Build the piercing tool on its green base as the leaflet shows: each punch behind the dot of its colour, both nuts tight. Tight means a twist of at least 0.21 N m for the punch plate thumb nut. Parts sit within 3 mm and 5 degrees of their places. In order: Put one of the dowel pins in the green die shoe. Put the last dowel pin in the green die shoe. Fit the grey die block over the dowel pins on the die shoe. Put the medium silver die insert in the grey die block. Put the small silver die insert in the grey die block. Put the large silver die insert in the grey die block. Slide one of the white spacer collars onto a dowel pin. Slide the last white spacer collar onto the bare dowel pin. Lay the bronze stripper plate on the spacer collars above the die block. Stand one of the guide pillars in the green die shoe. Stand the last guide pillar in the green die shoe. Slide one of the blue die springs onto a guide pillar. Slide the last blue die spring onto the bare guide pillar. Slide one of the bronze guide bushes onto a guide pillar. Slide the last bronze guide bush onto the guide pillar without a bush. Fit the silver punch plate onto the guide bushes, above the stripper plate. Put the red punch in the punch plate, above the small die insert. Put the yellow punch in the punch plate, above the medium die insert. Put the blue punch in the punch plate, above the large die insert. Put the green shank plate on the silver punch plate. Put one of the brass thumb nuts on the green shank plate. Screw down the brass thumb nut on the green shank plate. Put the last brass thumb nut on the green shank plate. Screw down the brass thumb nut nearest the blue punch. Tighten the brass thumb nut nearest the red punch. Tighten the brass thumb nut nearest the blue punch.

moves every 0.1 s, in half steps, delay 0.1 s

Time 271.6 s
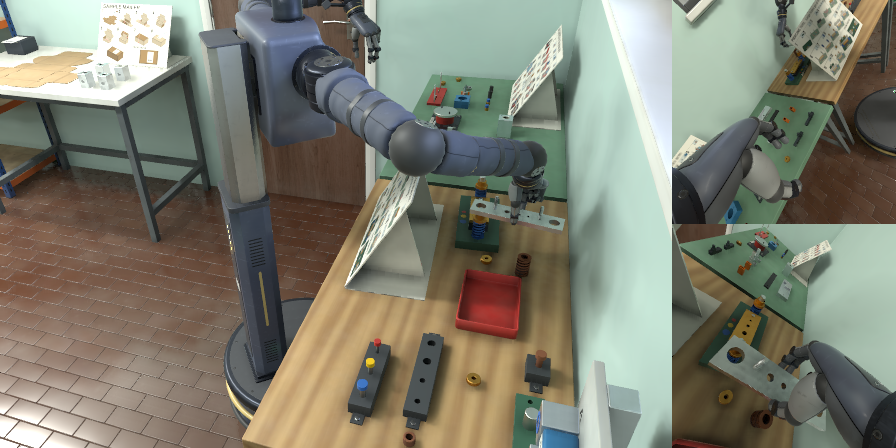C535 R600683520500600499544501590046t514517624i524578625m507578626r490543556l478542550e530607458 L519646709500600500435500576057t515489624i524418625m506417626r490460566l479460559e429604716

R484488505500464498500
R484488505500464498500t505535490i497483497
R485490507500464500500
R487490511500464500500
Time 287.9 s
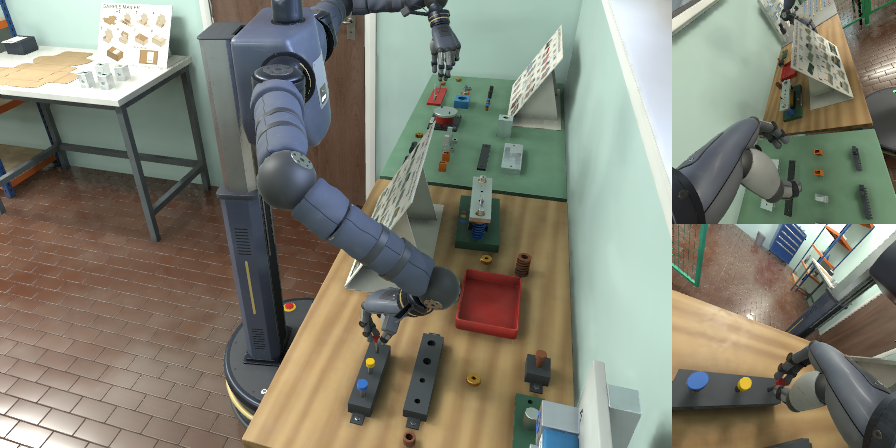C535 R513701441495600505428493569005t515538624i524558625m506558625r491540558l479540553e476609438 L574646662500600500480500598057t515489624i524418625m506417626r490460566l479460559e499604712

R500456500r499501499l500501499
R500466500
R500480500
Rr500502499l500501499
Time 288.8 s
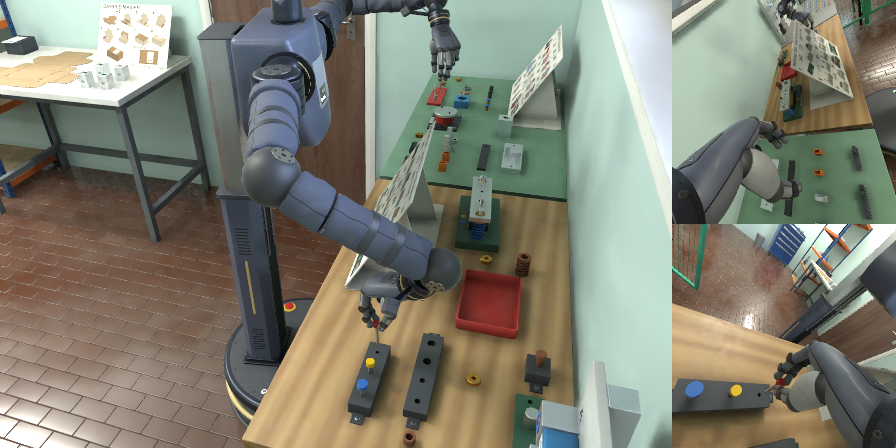C535 R513692442495600505428493569005t515538624i524558625m506558625r490543556l478542551e471607438 L574646663500600500480500598057t515489624i524418625m506417626r490460566l479460559e499604712

R501500502 B500500536
L499500506 B500500551
R503498505 B500500559
Rt502510497i498493498 B500500560
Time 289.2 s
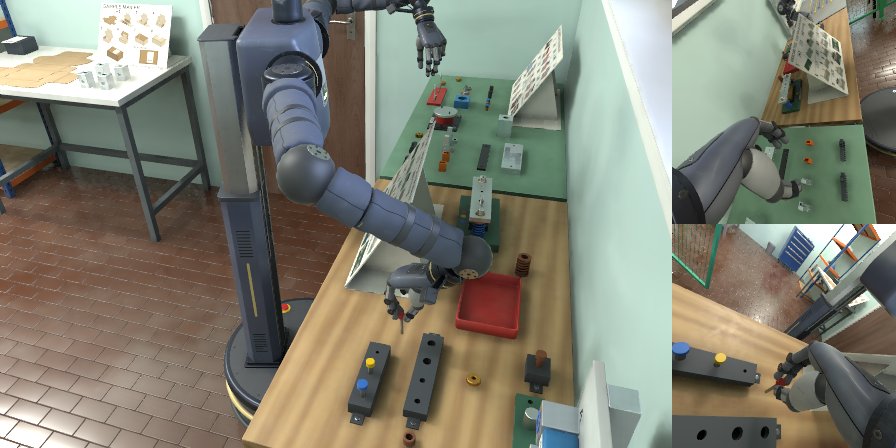C535 R529692449495600505420493560005t515538624i524558625m506558625r490543556l478542551e484607439 L563646676500600500469500595057t515489624i524418625m506417626r490460566l479460559e486604716

B500500554
B500500542
R499500496 B500500526
R499500496 L501500496
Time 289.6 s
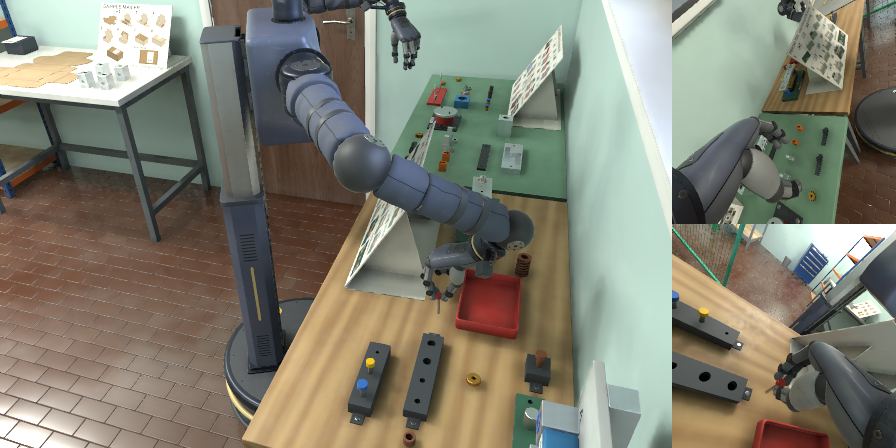C535 R548692462494600504412493547005t515537624i524558626m506558625r490543556l478542551e507607446 L547646691500600500455500589057t515489624i524418625m506417626r490460566l479460559e463604719

R499500496
L501500497
hold
hold
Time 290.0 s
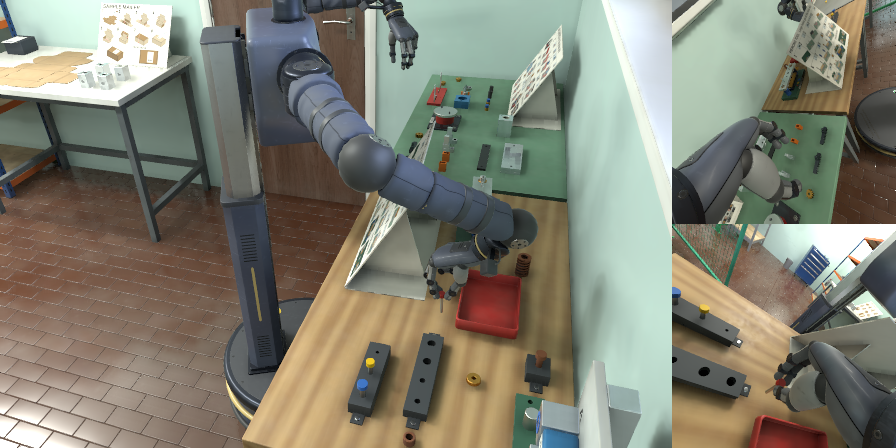C535 R548692462494600504412493547005t515537624i524558626m506558625r490543556l478542551e508607447 L547646691500600500454500589057t515489624i524418625m506417626r490460566l479460559e461604719

hold
R517496513500498500500
R537492530500494500500
R558488549500492500500
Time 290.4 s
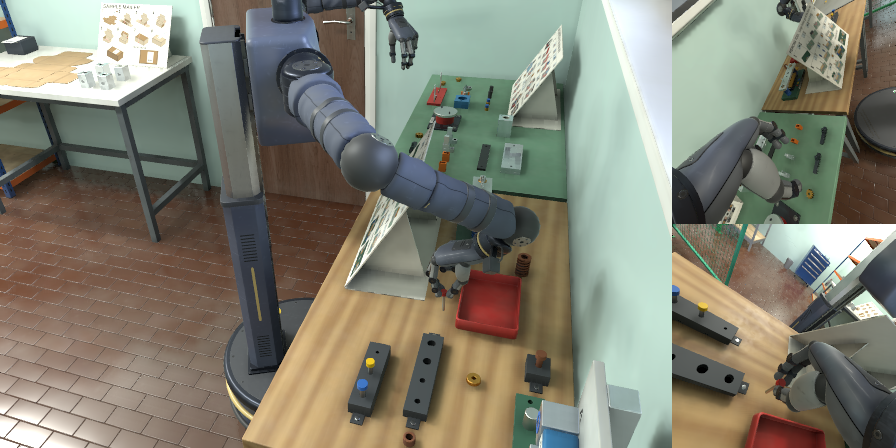C535 R549692463494600504412493546005t515537624i524558626m506558625r490543556l478542551e510607447 L547646691500600500454500589057t515489624i524418625m506417626r490460566l479460559e461604719

R570484561500490500500
R575482570500488500500
R573480575501488502500e583498549
R570480580500486500500e576494553
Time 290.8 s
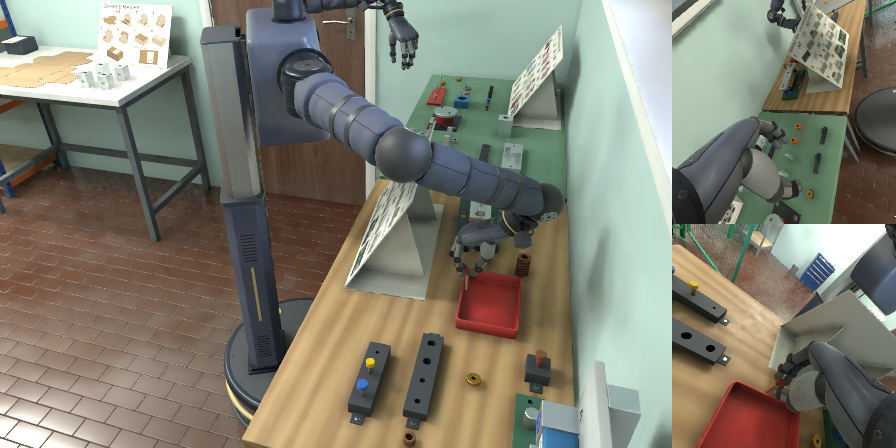C535 R564689475493600503408493539005t515537624i524558626m506558625r490543556l478542551e524608454 L547646691500600500454500589057t515489624i524418625m506417626r490460566l479460559e461604719

R567480583500486500500e574496558
R559480586500488500500e570496561
R554480590500488500500i498493497m500496499
R549478593500486500500
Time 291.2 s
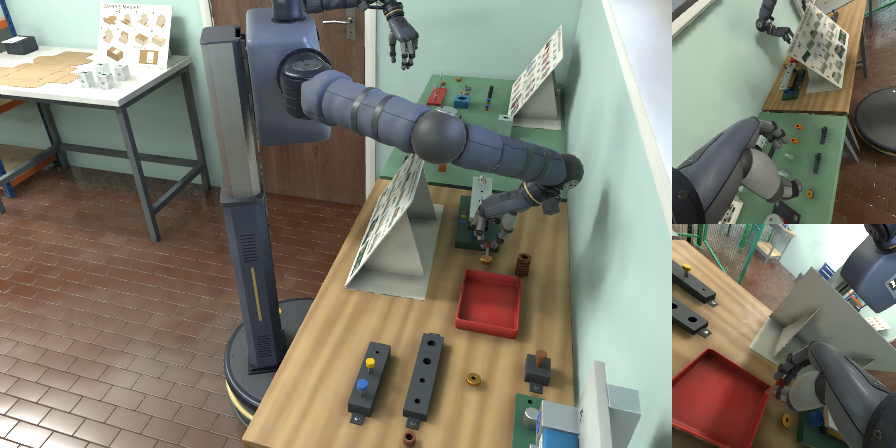C535 R580684496492600502405492529005t515537624i524558626m506558625r490543556l478542551e541606467 L547646691500600500454500589057t515489624i524418625m506417626r490460566l479460559e461604719

R546480596500486500500
R540480598500486500500
R532480599500486500500e546496576
R525480603502486499500e542492579
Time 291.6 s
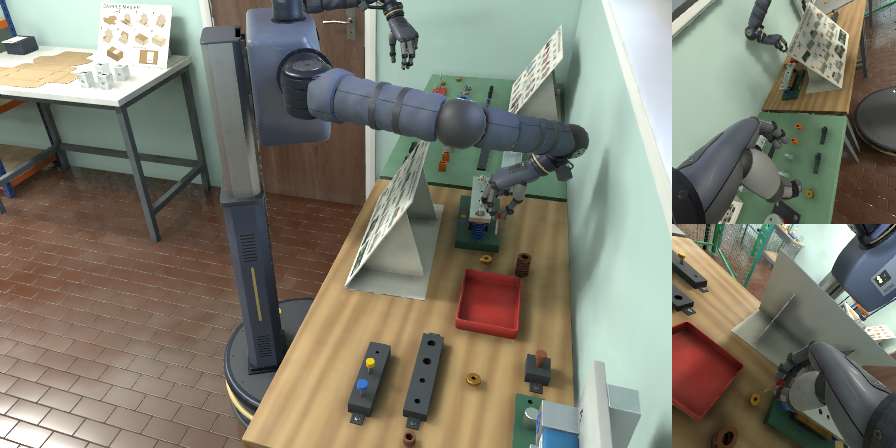C535 R590679518491600501402491518006t515537624i523558625m506558625r490543556l478542551e553607482 L547646691500600500454500589057t515489624i524418625m506417626r490460566l479460559e461604719

R519480605502488499500e536494579
R511480606500488500500
R507480605500486500500
R502482604500486500500
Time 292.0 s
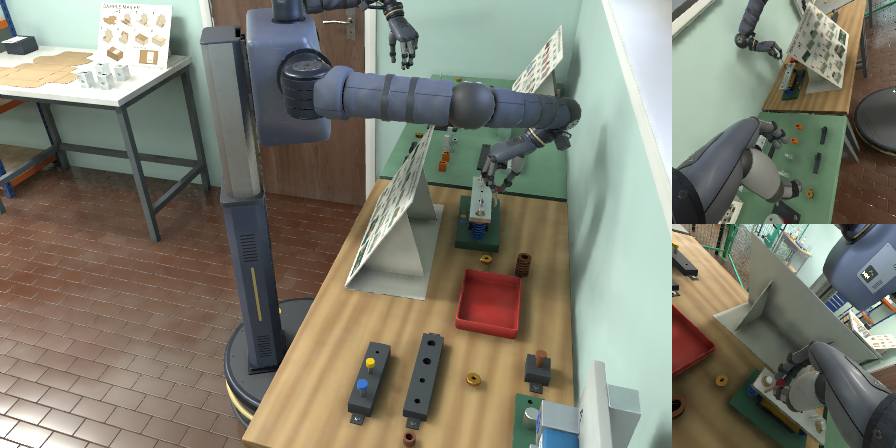C535 R593675541491600501401491509006t515537624i523558625m506558625r490543556l478542551e561606500 L547646691500600500454500589057t515489624i524418625m506417626r490460566l479460559e461604719

R497484602500488500500e516500581
R494504592500490500500e511508580
R494526578500492500500e505518574
R496538546
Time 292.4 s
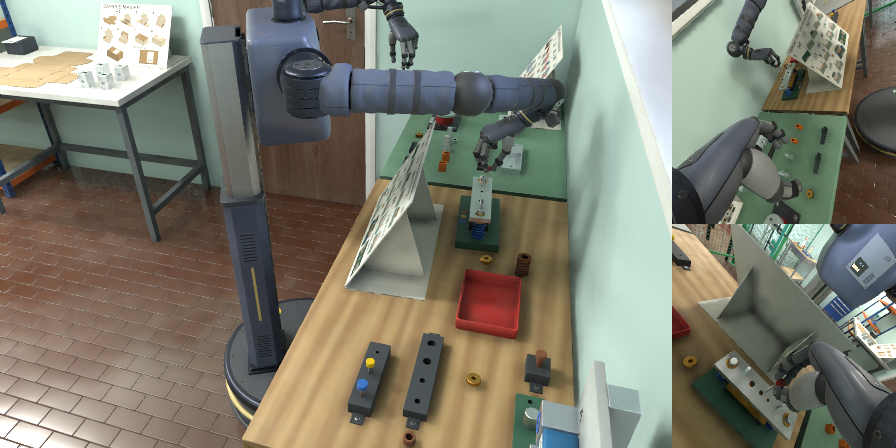C535 R593674562490600499400490500006t515537624i523558625m506558625r490543556l478542551e564607518 L547646691500600500454500589057t515489624i524418625m506417626r490460566l479460559e461604719

R501536515502498499500
R502522499
R499508498
hold
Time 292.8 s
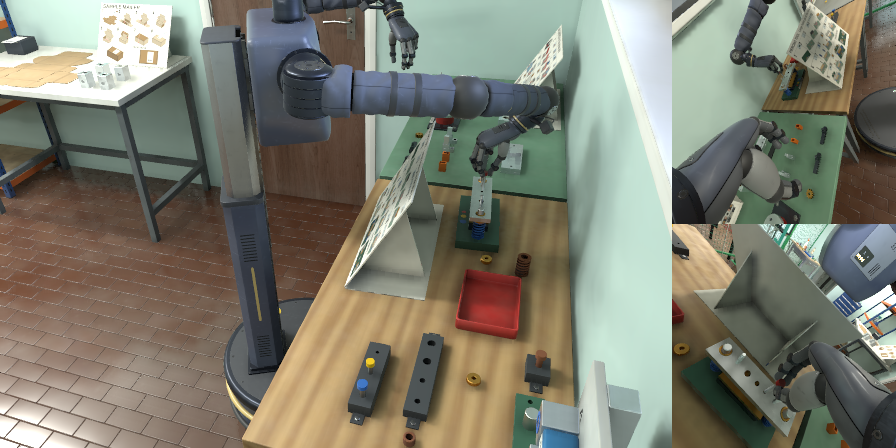C535 R593680566490600500400490498006t515537624i523558625m506558625r490543556l478542551e564612525 L547646691500600500454500589057t515489624i524418625m506417626r490460566l479460559e461604719

hold
hold
hold
hold
R498502501
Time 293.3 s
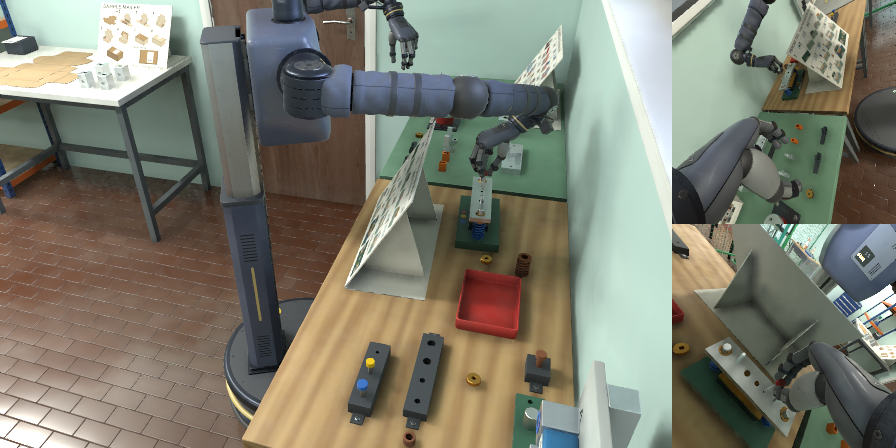C535 R593680566490600500400490498006t515537624i523558625m506558625r490543556l478542551e564612525 L547646691500600500454500589057t515489624i524418625m506417626r490460566l479460559e461604719

R497504503
R497506503
R500506500
R500506500
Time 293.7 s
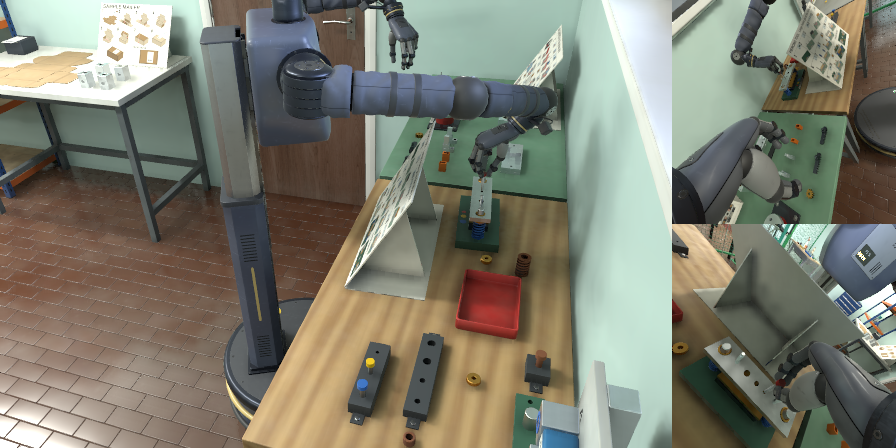C535 R592681567490600500400490498006t515537624i523558625m506558625r490543556l478542551e564613525 L547646691500600500454500589057t515489624i524418625m506417626r490460566l479460559e461604719

R500506500
R500506500
R499502498
Rt501511497i499493498
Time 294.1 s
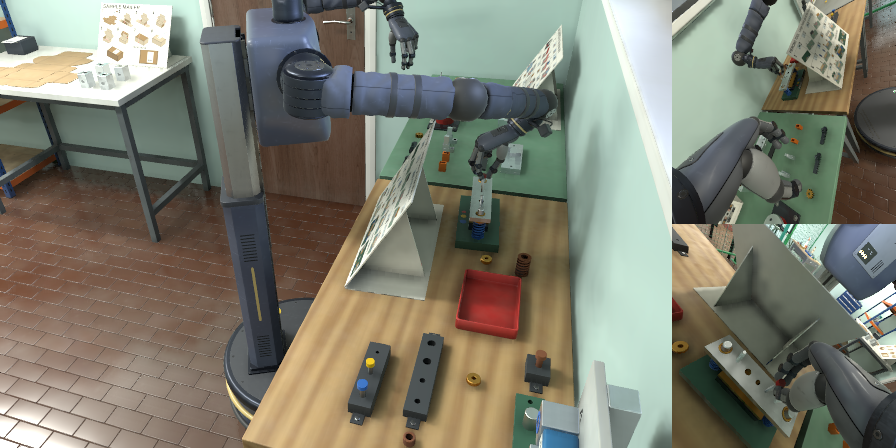C535 R592683567490600500400490498006t515537624i523558625m506558625r490543556l478542551e564614525 L547646691500600500454500589057t515489624i524418625m506417626r490460566l479460559e461604719

hold
R500500500
hold
R500508500502500499500
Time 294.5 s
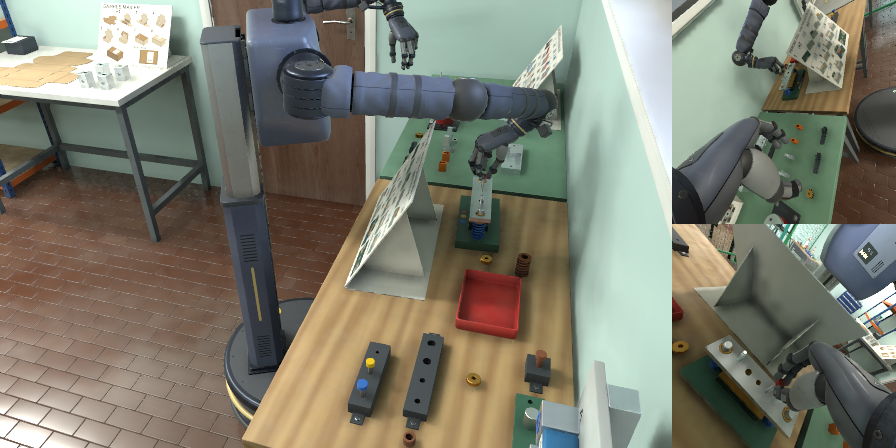C535 R592682566490600500400490498005t515537625i524558625m506558625r490543556l478542551e564613525 L547646691500600500454500589057t515489624i524418625m506417626r490460566l479460559e461604719

R499518498
R499532498502500499500
R500540500
R500534500
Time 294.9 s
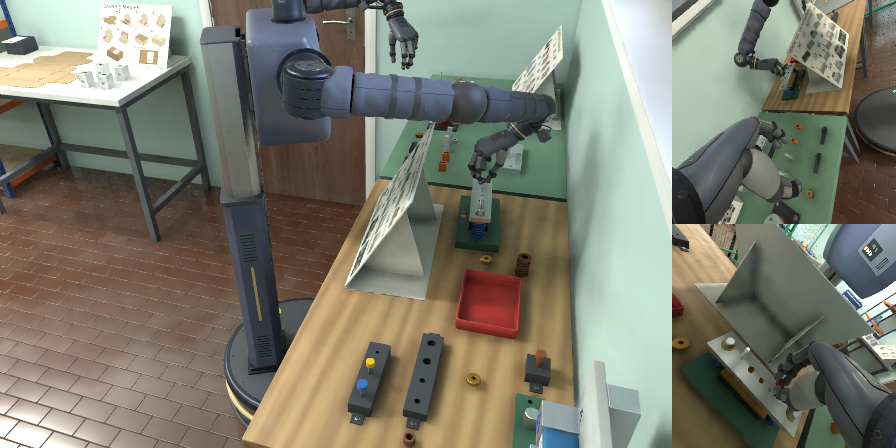C535 R592687566491600501400491498005t515537625i524558625m506558625r490543556l478542551e564616525 L547646691500600500454500589057t515489624i524418625m506417626r490460566l479460559e461604719

R500524500
R500512500
hold
hold
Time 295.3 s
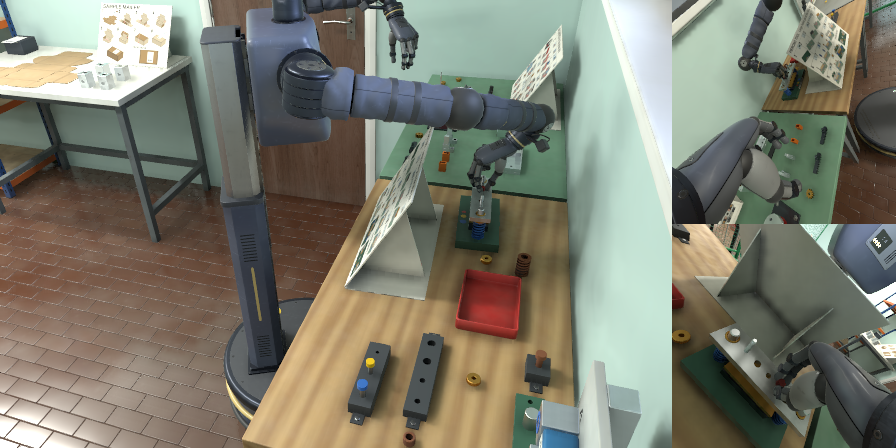C535 R592692566491600501400491498005t515537625i524558625m506558625r490543556l478542551e563619527 L547646691500600500454500589057t515489624i524418625m506417626r490460566l479460559e461604719

hold
R497500499
R497498499
R500498500501500504500
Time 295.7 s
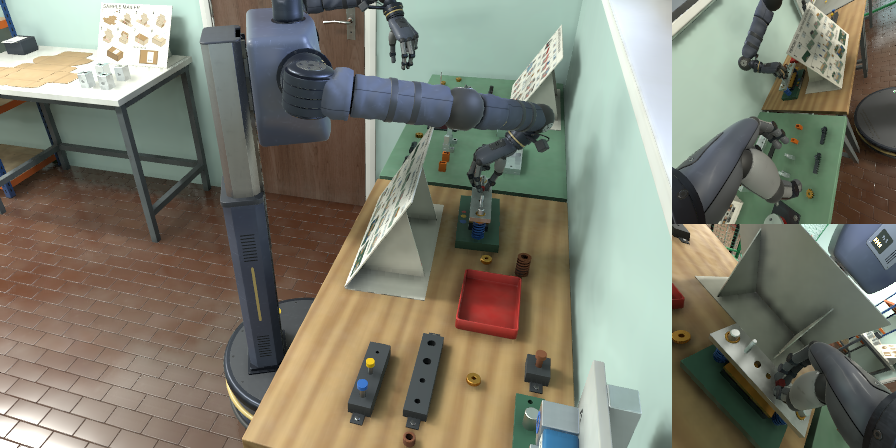C535 R592692566491600501400491498005t515537625i524557625m506558625r490543556l478542551e563619527 L547646691500600500454500589057t515489624i524418625m506417626r490460566l479460559e461604719

R502498499501500508500
R503500501
R501502502
hold
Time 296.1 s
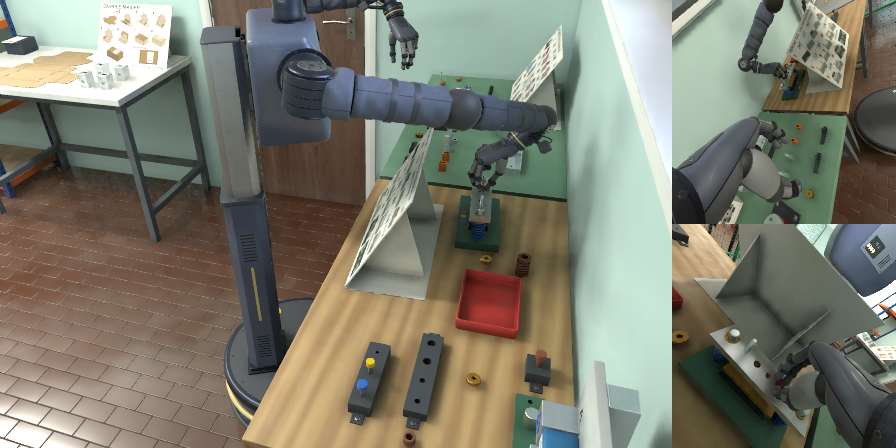C535 R593692567487599502401487498005t515537625i524558625m506558625r490543556l478542551e563621530 L547646691500600500454500589057t515489624i524418625m506417626r490460566l479460559e461604719

R499504498
hold
hold
R498500501
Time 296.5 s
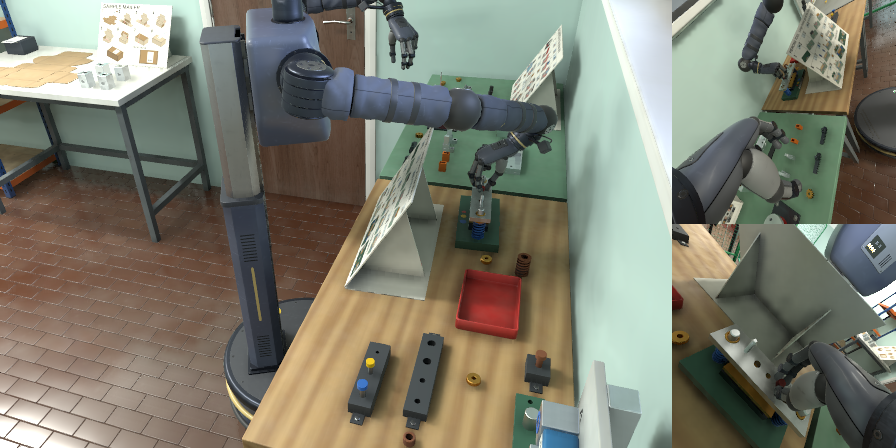C535 R592692566488599502401488498005t514538625i524557625m506558625r490543556l478542551e563621530 L547646691500600500454500589057t515489624i524418625m506417626r490460566l479460559e461604719

R498498501
R498498501496500495500e502482493
R496498501494500489500
hold
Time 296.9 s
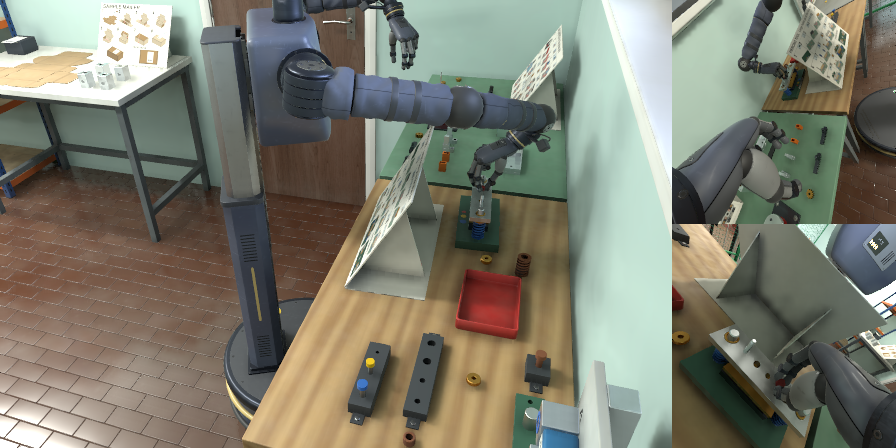C535 R592691567491600500400491498005t515537625i524557625m506558625r490543556l478542551e563619529 L547646691500600500454500589057t515489624i524418625m506417626r490460566l479460559e461604719

R497502499
R500504500
R500504500
hold
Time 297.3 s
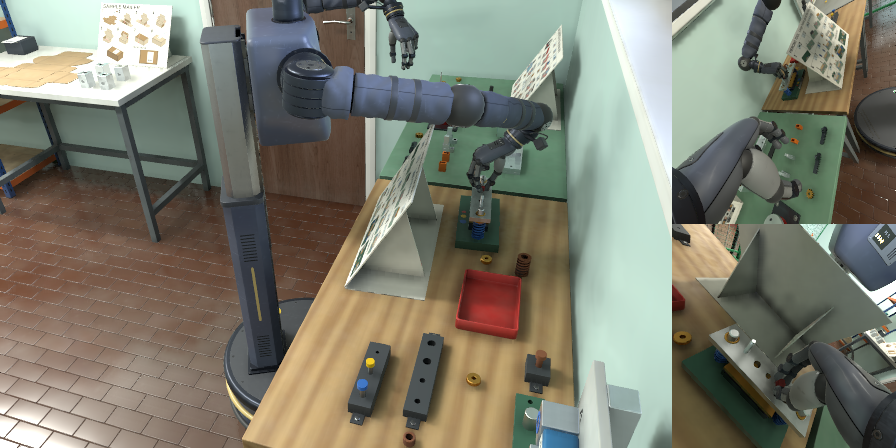C535 R592692567492600499400492498005t515537625i524557625m506558625r490543556l478542551e563618528 L547646691500600500454500589057t515489624i524418625m506417626r490460566l479460559e461604719

hold
R500500500
R500498500
R499498498506500500500
R499498496513500500500
R499500496
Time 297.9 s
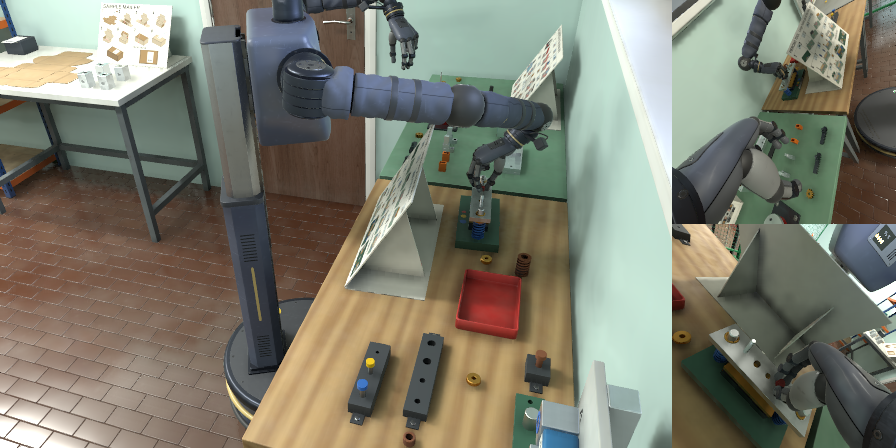C535 R592692567492600500400492498005t515537625i524557625m506558625r490543556l478542551e564618527 L547646691500600500454500589057t515489624i524418625m506417626r490460566l479460559e461604719

hold
R500502500
R500504500t503511496
hold
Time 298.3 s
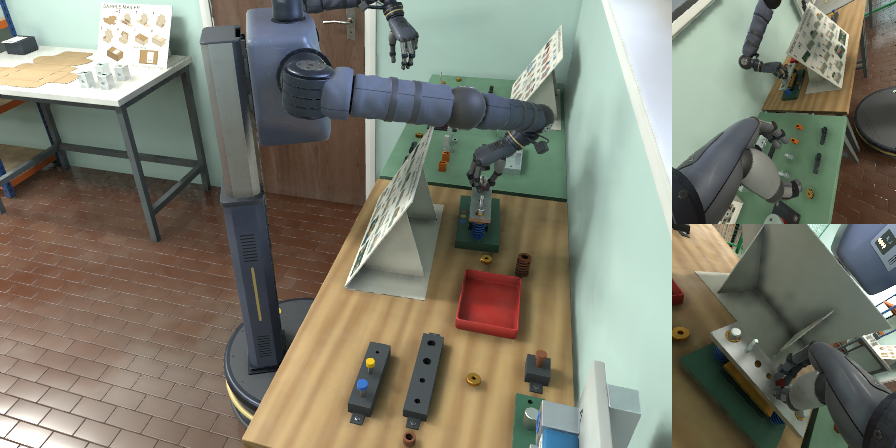C535 R592692566492600505400492498005t515537625i524557625m506558625r490543556l478542551e564618525 L547646691500600500454500589057t515489624i524418625m506417626r490460566l479460559e461604719

hold
hold
R500500500
R500498500
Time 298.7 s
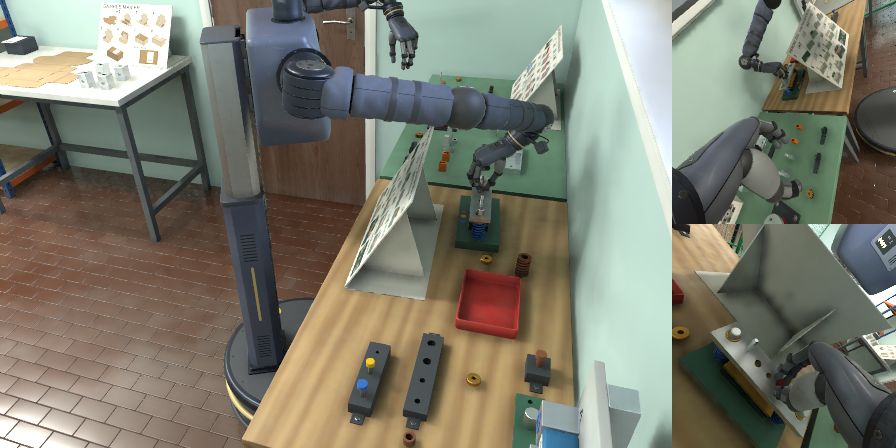C535 R592692566492600505400493498005t515537624i524557625m506558625r490543556l478542551e564618525 L547646691500600500454500589057t515489624i524418625m506417626r490460566l479460559e461604719

R501498502493500504500
R501498504487500506500
R501500504491500505500
R500502500
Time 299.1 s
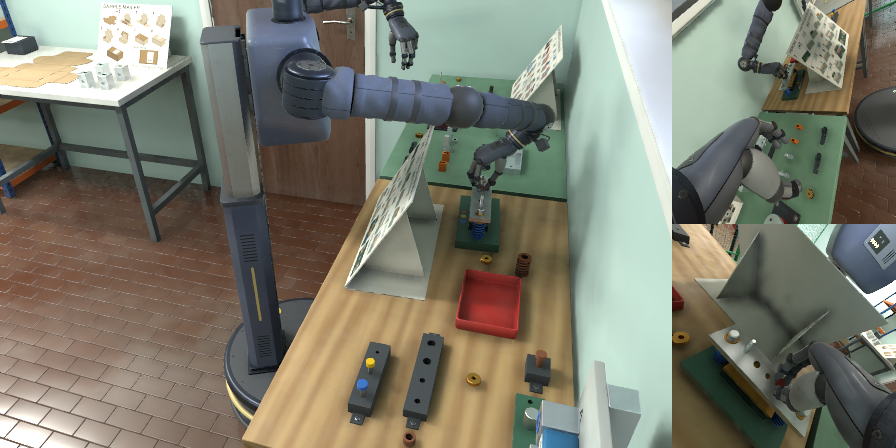C535 R592691567489599499401489498005t515537624i524557625m506558625r490543556l478542551e563619529 L547646691500600500454500589057t515489624i524418625m506417626r490460566l479460559e461604719

R499504498t502509498i499494498
R499504498t501507498i499495498m500497499
Rt502508498
Rt502509497m500496498
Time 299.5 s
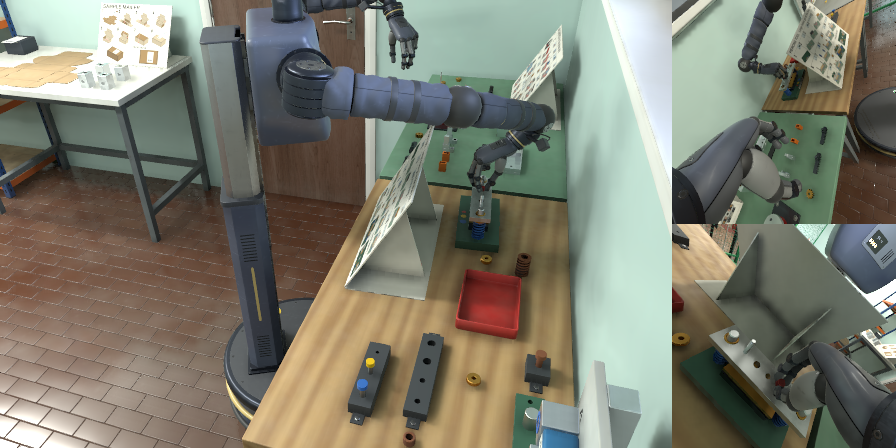C535 R592692567489599499401489498006t515537625i524557625m506558625r490543556l478542551e563620531 L547646691500600500454500589057t515489624i524418625m506417626r490460566l479460559e461604719

Rt502510497i498494498
Rt502511497i498493498
hold
R500500500
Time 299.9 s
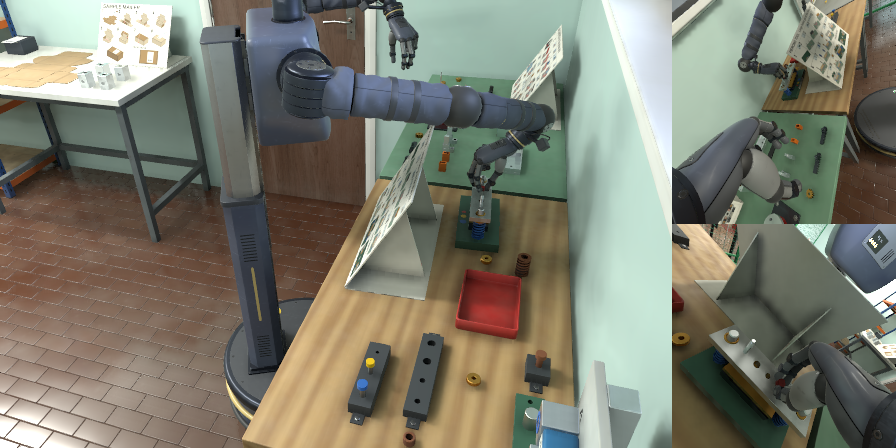C535 R592692567489599499401489498005t515538625i524558626m506558625r490543556l478542551e563620530 L547646691500600500454500589057t515489624i524418625m506417626r490460566l479460559e461604719

R500498500i499493497
R499498498503500495500
R497498497505500490500
R495500497506500492500
